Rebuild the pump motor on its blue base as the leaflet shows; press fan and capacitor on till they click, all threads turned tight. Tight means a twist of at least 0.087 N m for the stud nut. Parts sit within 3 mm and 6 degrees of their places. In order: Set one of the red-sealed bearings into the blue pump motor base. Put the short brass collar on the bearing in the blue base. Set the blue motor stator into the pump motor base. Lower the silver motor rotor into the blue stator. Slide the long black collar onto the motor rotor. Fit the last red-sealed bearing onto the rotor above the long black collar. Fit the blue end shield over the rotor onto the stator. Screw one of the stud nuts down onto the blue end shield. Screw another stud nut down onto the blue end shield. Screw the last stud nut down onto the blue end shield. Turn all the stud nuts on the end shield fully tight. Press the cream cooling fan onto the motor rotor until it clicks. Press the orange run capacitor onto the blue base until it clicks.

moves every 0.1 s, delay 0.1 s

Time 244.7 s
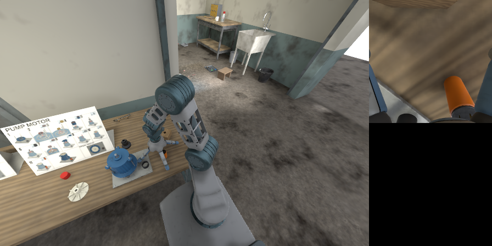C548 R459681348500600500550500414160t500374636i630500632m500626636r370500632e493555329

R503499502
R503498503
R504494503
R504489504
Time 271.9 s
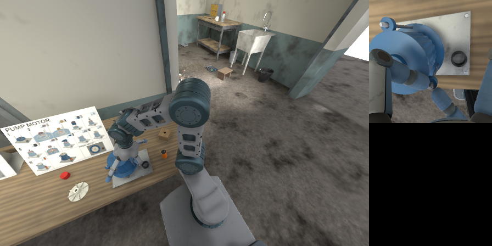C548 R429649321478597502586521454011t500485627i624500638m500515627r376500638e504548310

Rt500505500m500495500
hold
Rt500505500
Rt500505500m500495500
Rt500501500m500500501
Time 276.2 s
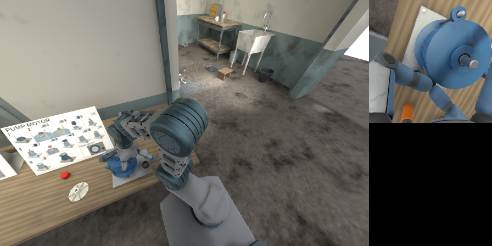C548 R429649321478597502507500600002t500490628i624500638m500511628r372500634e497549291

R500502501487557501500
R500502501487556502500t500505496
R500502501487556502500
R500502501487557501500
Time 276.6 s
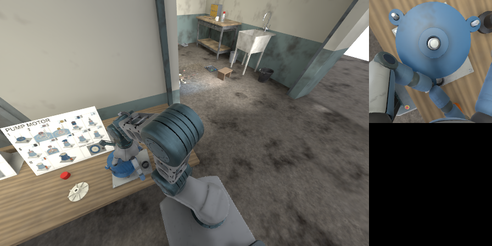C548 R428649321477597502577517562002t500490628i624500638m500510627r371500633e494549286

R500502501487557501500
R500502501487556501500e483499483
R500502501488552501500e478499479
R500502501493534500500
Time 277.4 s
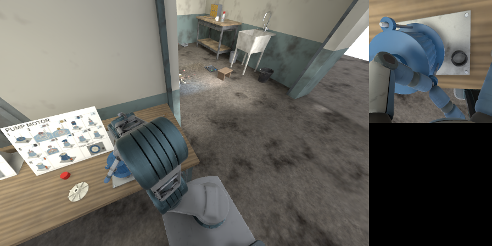C548 R428649321478597502586521454002t500490628i624500638m500510627r371500633e486549277

Rt500501499i501500499m500499499
Rt500499500i501500500m500501500
R500501501500500500500t500496500i501500500m500503500
Rt500495500i499500500m500505500
hold
Rt500497500i499500500m500502500r502500502
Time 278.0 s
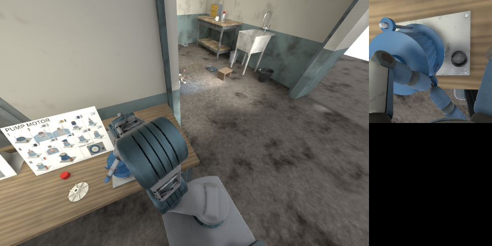C548 R429650322478597502586521454007t500487628i625500638m500513627r371500633e486549277

Rt500499500r503500503
R500500500501496500500i500500501r504500504
R500499500505477500500e495500494
R500498500510457499500i500500501r502500502
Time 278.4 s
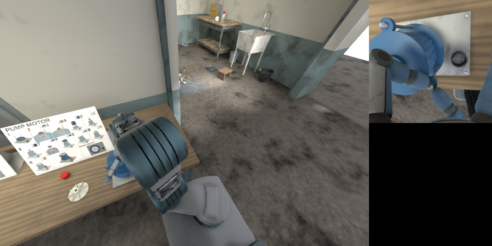C548 R429650322478597502587521456012t500484628i623500639m500515627r373500636e486549277

R500498499513446499500i502500499
R501498501513444499500t500500499r501500501e503500501
R501498501513444499500
R499499499513444498500m500500501
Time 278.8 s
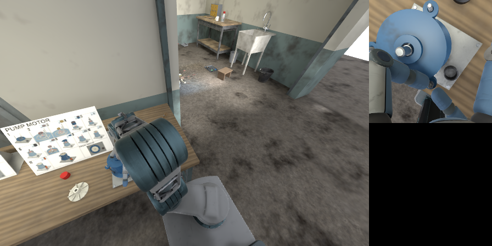C548 R429649321477597502594521526012t500484628i624500638m500515627r375500637e486549276

R500499500513444498500
R501500501513444499500
R500500500512444499500
R500500500512445499500
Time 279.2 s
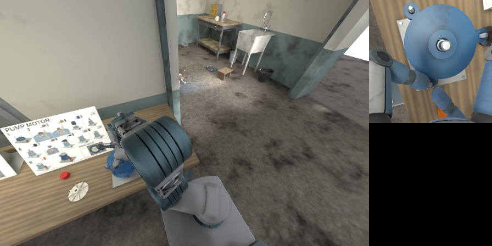C548 R429649321478597502544508589012t500484627i624500638m500515628r376500638e489549278

R500500501513445499500
R500500500513444499500
R500500500513444498500
R500500500513444498500
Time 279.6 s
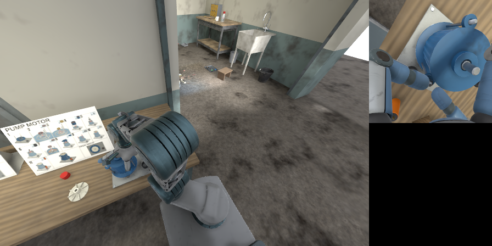C548 R428649322477597502465490593012t500484627i624500638m500515628r376500638e492549281

R500500500512444499500
R500500500512444499500
R500500501513445499500
R500500500513445499500
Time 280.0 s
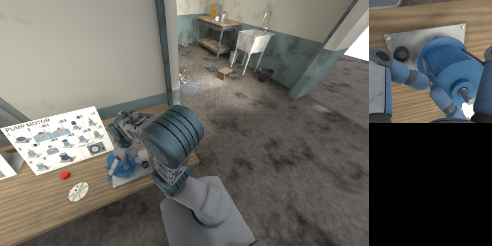C548 R428649322478597502409478535012t500484627i624500638m500515628r376500638e495549286

R501500500513444499500
R501500500513444498500
R500500500513444498500
R500500500513445499500
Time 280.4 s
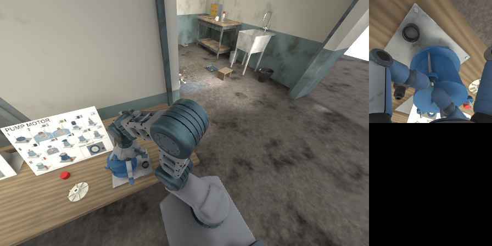C548 R429649321478597502413481454012t500484627i624500638m500515628r376500638e498549291

R500500500512445499500
R500499500512444499500
R500500500513444499500
R500501500513444499500
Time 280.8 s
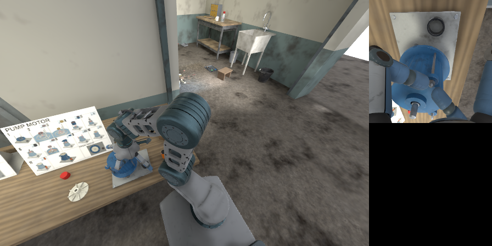C548 R428649321478597502474496403012t500484627i624500638m500515628r376500638e501549296

R500501500513444499500
R500502500513444499500
R500502500513445499500
R500501500512448499500e504499520
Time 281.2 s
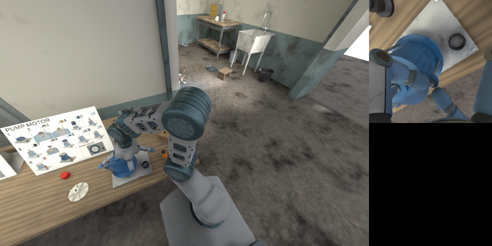C548 R428649321478597502553514416012t500484627i624500638m500515628r376500638e502549301

R500501500507467499500
R501500501502488500500
hold
R500500499500500500500
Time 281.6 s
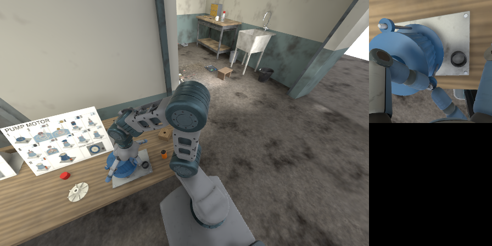C548 R428650321478597502586520454012t500484627i624500638m500515628r376500638e503548306

hold
hold
Rt500505501m500495500
hold
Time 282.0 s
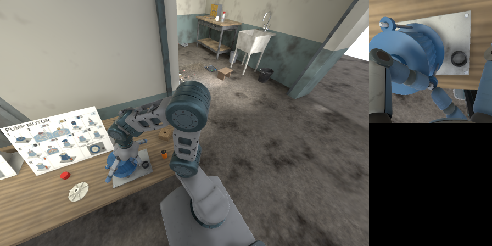C548 R429650321478598502586520454012t500484627i624500638m500515628r376500638e503548307

Rt500505500m500495500
Rt500505500m500495500
Rt500502498i499500501m500497497r501500501
Ri498500502m500497496r504500504
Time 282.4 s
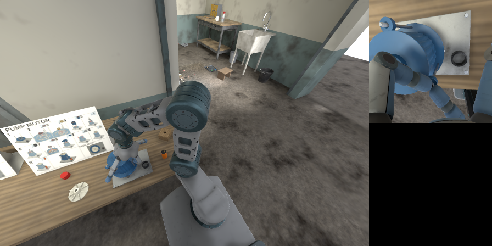C548 R429649321478597502586521454002t500490629i624500638m500511629r376500638e503548307

Rt500501497i497500503r505500505
Ri497500503
Rr501500501
Rt500502498i498500502m500496497r501500501
hold
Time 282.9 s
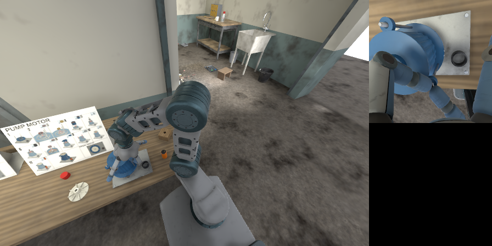C548 R429650321478598502586520454002t500489627i620500642m500511627r381500642e503548307

Rt500503498i504500496r496500497
Ri504500496
hold
Ri504500496r496500496
Ri503500497m500495496r496500496
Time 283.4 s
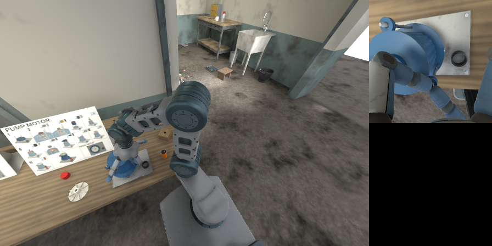C548 R429650321478597502586520454002t500490627i624500638m500511627r377500639e503548307

hold
Rr496500496
Rr497500496
Rr497500497
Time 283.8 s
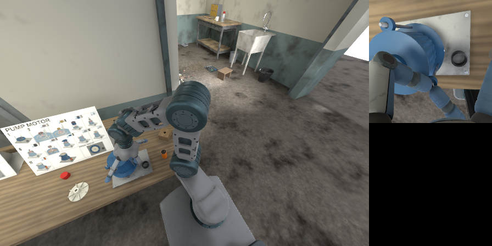C548 R429650321478597502586520454002t500490627i626500636m500511627r373500635e503548307

Rr500500499
Rr502500502
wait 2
R500500500495523501500e502500505
R500500500490546501500
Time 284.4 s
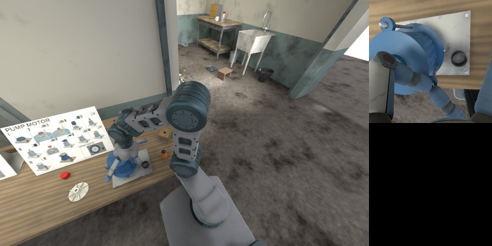C548 R429650321478597502586520454002t500490627i626500636m500511627r374500635e503548307

R500501501487555501500
R500501501487556501500
R500501501487556501500
R500501501487556501500
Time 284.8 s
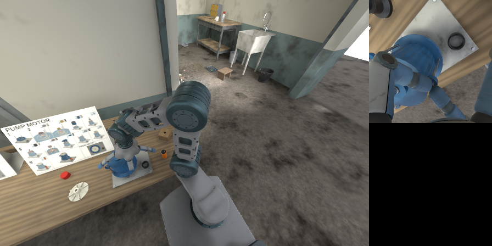C548 R429650322478597502533509406002t500490627i626500636m500511628r374500635e503548306

R500501501487556501500
R500501501487556501500t500502499
R500501501487556501500
R500501501487556501500
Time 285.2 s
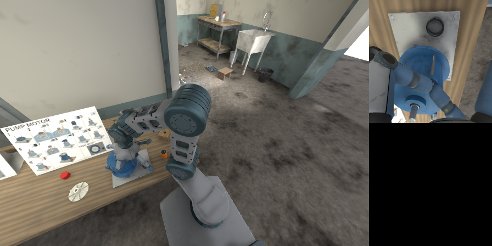C548 R429650321477597502454491412002t500490627i626500636m500511628r374500635e502549303

R500501501487556501500
R500501501487556501500
R500501501487556501500
R500501501487556501500
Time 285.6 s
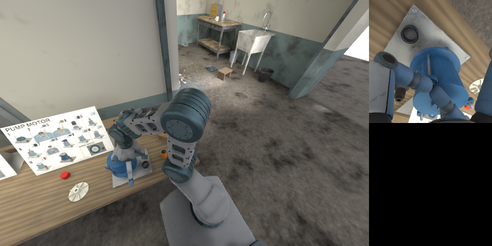C548 R429650321477597502405478475002t500490627i626500636m500511628r374500635e501549299

R500501501487556501500
R500501501487556501500
R500501501487556501500
R500501501487556501500e491500486
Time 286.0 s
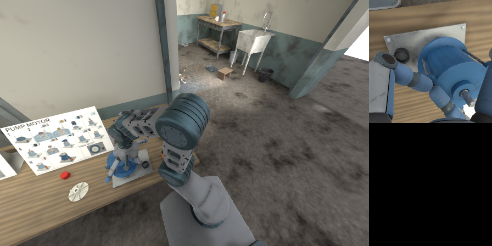C548 R429650321477597502419480556002t500490627i626500636m500511628r374500635e499549294

R500501501487556501500e489500483
R500501501487557501500t500503498
R500501501487557501500m500496497
R500502501487556502500
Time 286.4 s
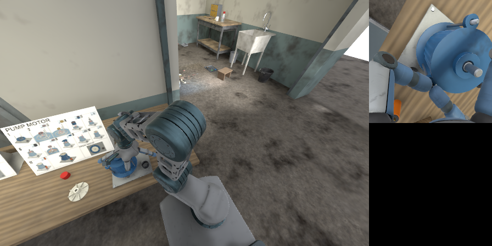C548 R429650321478598502487495599002t500489628i626500636m500510627r374500635e496549288

R500502501487556502500
R500501501487556501500t500503497
R500501501487556501500
R500501501487556501500m500497499
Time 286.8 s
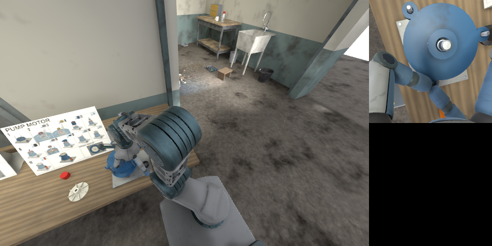C548 R428650321478597502563513576002t500489628i626500636m500510627r374500635e493549284

R500501501487556501500
R500501501487556501500
R500501501488556501500e485499485
R500501501488552501500e480499482
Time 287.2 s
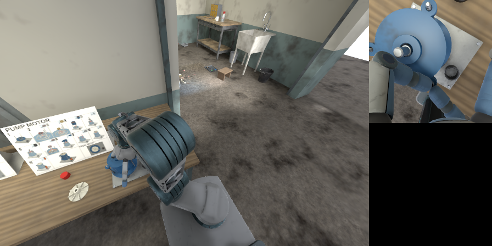C548 R429650321478597502597522503002t500489628i626500636m500510627r374500635e489549280

R500501501493533501500
R500501501497513500500m500496498
hold
Rm500496497
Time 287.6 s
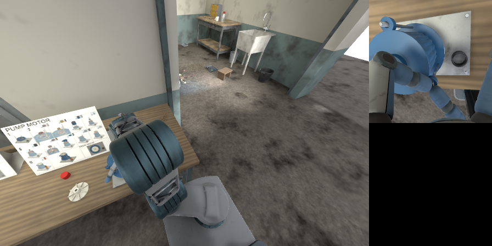C548 R428650321477597502586521453002t500489627i626500636m500511628r374500635e484548275

hold
Rt500501499m500498499
Rt500500501m500500501
Rt500498500m500502500
Rt500495500m500505500
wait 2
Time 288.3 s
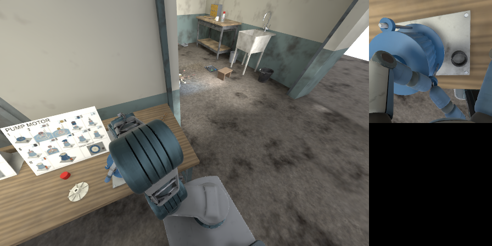C548 R429650322478597502586521453006t500487627i626500636m500512627r374500635e484548275

Ri499500501r501500501
Rr502500502
R500500500503487500500i498500502e498500497
R500499500508466500500
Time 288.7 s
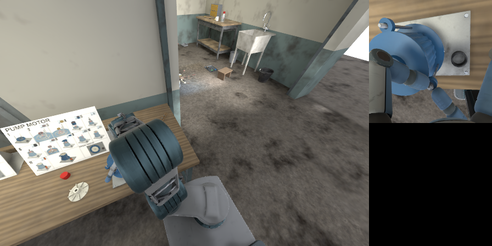C548 R429650322478597502587521455012t500484627i626500636m500516628r375500637e484548275

R500498499512450499500r501500501
R501498500513445499500
R501498500513444498500
R500498500513444498500e503500502
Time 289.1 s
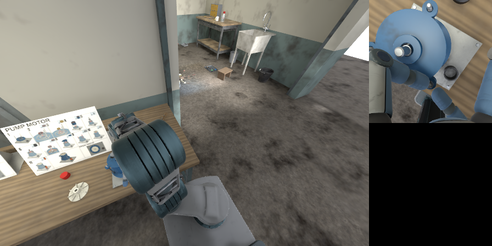C548 R429649321477597502594521526012t500484627i624500638m500516628r376500638e485548275

R500499500512444499500
R500500500512444499500
R500500501513444499500
R500500500513444499500
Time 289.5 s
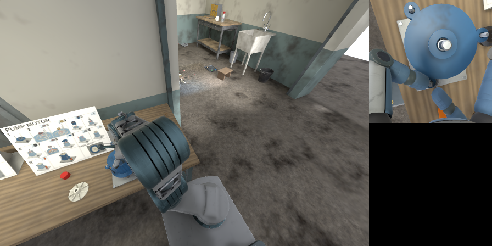C548 R429649321478597502545508589012t500484627i624500638m500516628r376500638e487549277

R500500500513444499500
R500500501513444499500
R500500500513445498500
R500500500513445498500
